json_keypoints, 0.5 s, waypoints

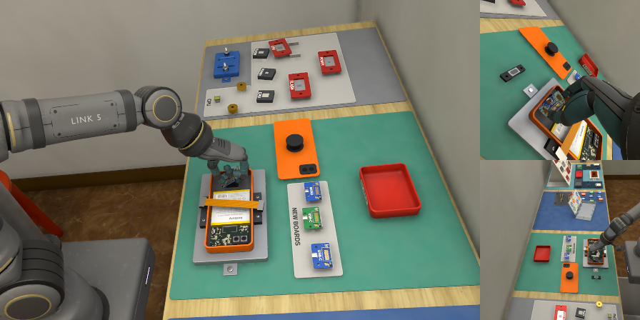R 379 200 33, -11 -1 -99, 99 7 -11, 8, tips 13 25 104, 13 54 104, 6 36 61. Camera 493 -332 611, -12 70 -70, 99 3 -14
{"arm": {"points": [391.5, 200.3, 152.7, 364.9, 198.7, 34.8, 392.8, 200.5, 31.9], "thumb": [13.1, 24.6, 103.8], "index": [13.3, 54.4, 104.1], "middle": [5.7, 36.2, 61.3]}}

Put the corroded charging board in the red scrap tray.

{"arm": {"points": [434.5, 201.9, 146.4, 365.4, 201.0, 47.6, 385.0, 201.3, 36.5], "thumb": [12.8, 30.4, 102.9], "index": [13.4, 49.5, 103.8], "middle": [5.2, 36.1, 61.2]}}
